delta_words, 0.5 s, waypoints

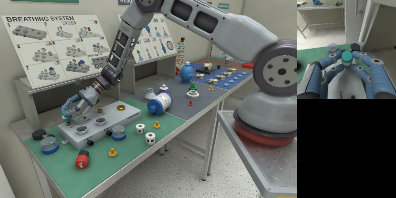R -335 383 672, -68 52 -52, -62 -2 79, 24, tips 19 -18 146, 18 21 147, -18 16 146, -18 -14 145. Base. Camera 472, 0 42 91, 100 0 0

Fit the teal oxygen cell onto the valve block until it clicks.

R right 3 down 6 away 2 tipaway 0 close 15t500508497i501487495m501495498r501507497 B500500500
